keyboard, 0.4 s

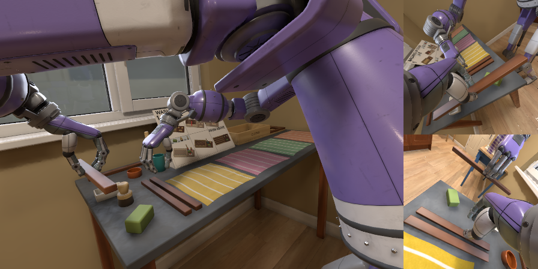R -153 224 598, 1 100 0, -77 1 -63, 31, tips 15 23 124, 21 69 125, 4 69 125, -12 71 122. L -288 157 450, 0 100 0, -75 0 -66, 19, tips 15 -28 125, 20 -63 125, 4 -63 125, -12 -62 122. Base. Camera 329, -2 21 98, 100 8 0

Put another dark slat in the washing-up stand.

R> a8 f46 s5 q1 L> d19 f7 w23 x16
